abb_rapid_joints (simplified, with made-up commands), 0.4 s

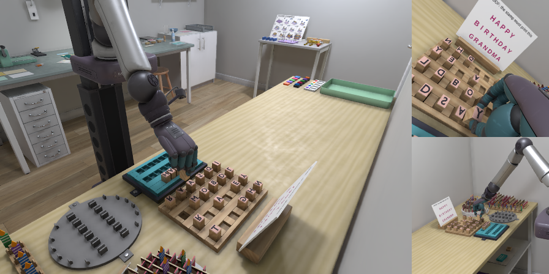R joints 31 55 12 86 50 9 -76, 647 -175 92, 1 0 -100, 100 4 1, 6, tips 15 32 124, 16 61 125, 7 44 63, -10 41 57, -22 41 51. Torso joints 750. Camera 1024 -537 503, -55 66 -51, 76 65 2
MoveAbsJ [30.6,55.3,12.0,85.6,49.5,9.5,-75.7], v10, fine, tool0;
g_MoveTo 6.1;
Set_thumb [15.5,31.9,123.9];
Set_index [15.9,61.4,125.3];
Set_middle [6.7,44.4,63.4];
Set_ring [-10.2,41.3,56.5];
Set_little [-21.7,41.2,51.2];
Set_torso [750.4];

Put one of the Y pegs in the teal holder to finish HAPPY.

MoveAbsJ [40.7,52.4,29.5,102.4,47.6,-6.6,-79.6], v200, fine, tool0;
g_MoveTo 0.0;
Set_thumb [20.4,69.7,105.0];
Set_index [23.3,23.0,103.4];
Set_middle [6.6,44.6,63.2];
Set_ring [-10.2,43.3,55.5];
Set_little [-21.7,42.2,51.2];
